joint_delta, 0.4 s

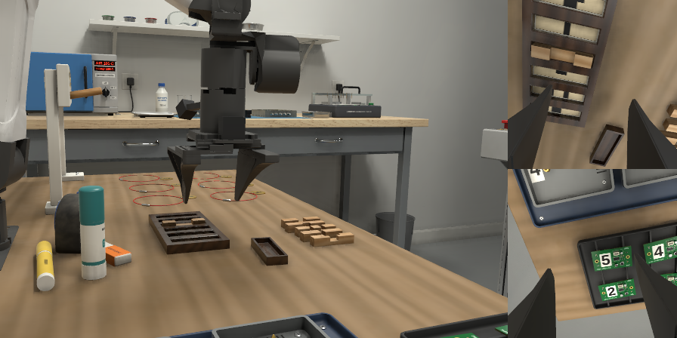R joints 0 28 72 83 89 0, 397 -297 915, -5 1 -100, 0 100 1, 75. L joints 13 8 110 62 90 -77, 352 279 858, -1 1 -100, 100 1 -1, 72. Camera 178 -355 993, 35 93 -15, 94 -35 2

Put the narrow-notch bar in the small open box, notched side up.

L529665274558500529500
